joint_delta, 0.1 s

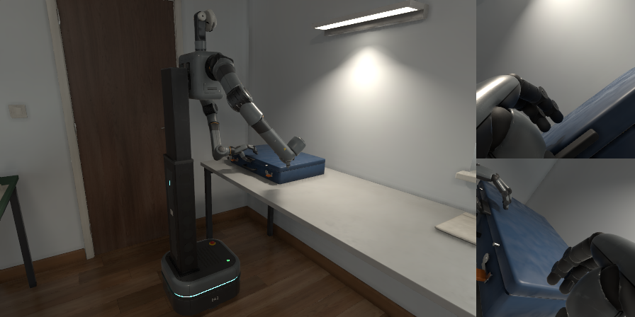R joints -19 61 -23 71 -25 57 50, 361 -405 160, 25 36 -90, 53 73 43, 39, tips 17 19 123, 26 75 125, 6 75 124, -15 75 121. L joints 32 13 -121 63 -53 -90 142, 376 -44 107, 74 -15 -66, -65 12 -75, 50, tips 17 -14 123, 27 -80 125, 6 -81 124, -16 -80 121. Torso joints 909. Base. Camera -612 -1503 561, 50 83 -26, 86 -51 0

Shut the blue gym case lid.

R500500500500500500500501t500500500i500500500m500500500r500500500 L492498508487491510502497t499498499i500500500m500500500r500500500 B500500500
